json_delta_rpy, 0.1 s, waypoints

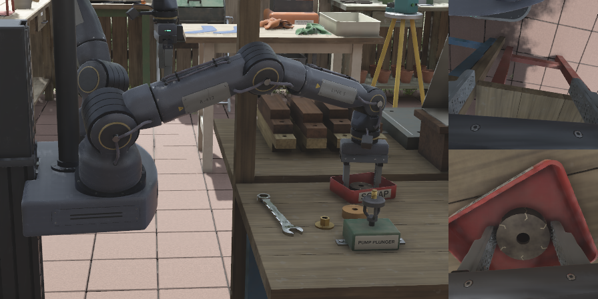R 672 -126 16, 1 0 -100, -97 24 -1, 62. L 227 192 264, 0 0 -100, 0 100 0, 110. Base. Camera -8 -1729 629, 19 94 -29, 98 -20 2

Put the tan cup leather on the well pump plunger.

{"right": {"position": {"x": -0.4, "y": -0.7, "z": 31.7}, "rotation": {"roll": -0.1, "pitch": 0.3, "yaw": 0.4}}, "left": {"position": {"x": -0.4, "y": -0.7, "z": 0.2}, "rotation": {"roll": 0.0, "pitch": -0.1, "yaw": 0.0}}, "base": {"forward": -0.6, "left": 0.0, "turn_left": 0.0}}
